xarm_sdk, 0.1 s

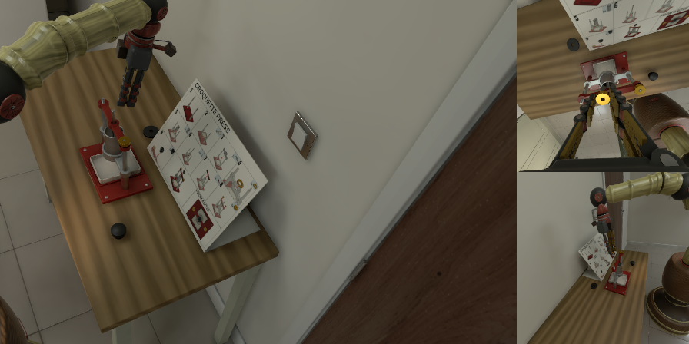R 649 268 1071, -19 7 -98, -34 -94 0, 28. Base. Camera 203 -582 1944, 52 40 -75, 77 -61 20
arm.set_servo_cartesian([649.0, 268.2, 1071.3, -180.0, 11.6, -20.1])
arm.set_gripper_position(180)
base.move(0.0, 0.0, 0.0)

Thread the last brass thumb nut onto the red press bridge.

arm.set_servo_cartesian([636.3, 312.8, 1064.4, -179.8, 11.7, -13.4])
arm.set_gripper_position(119)
